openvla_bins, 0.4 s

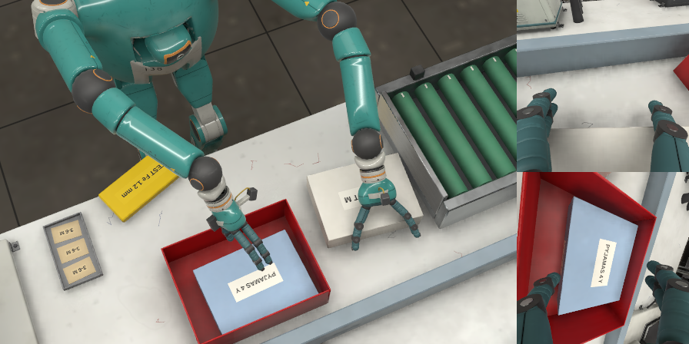R -28 173 1732, 35 73 59, 56 34 -75, 123, tips 0 -71 145, 12 70 147, -12 70 146. L 304 157 1837, 22 95 24, -97 23 -3, 126, tips 0 75 146, 12 -74 147, -12 -74 147. Camera 1767, -2 -45 -89

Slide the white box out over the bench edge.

128 128 128 128 128 128 248 128 128 128 128 128 128 128 128 128 128 127 125 128 128 128 255 128 127 128 128 128 128 128 128 128
